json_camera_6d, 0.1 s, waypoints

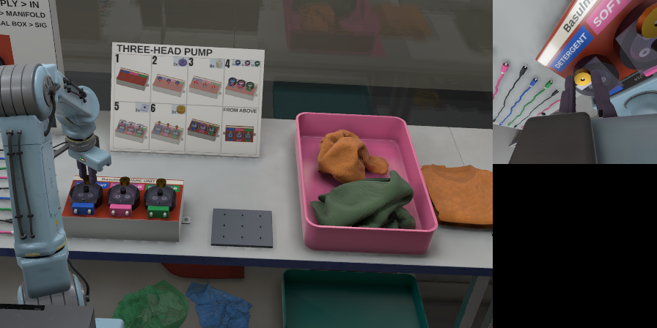R -390 24 1665, -5 79 61, 81 39 -43, 22. Camera 1177, 5 -79 -61
{"arm": {"position": [-0.390, 0.024, 1.665], "rotation": [0.578, -0.477, 0.662, 0.814, 0.389, -0.431], "gripper": 0.022}}

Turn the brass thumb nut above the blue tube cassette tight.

{"arm": {"position": [-0.386, 0.022, 1.669], "rotation": [0.888, -0.246, 0.389, 0.458, 0.563, -0.688], "gripper": 0.001}}
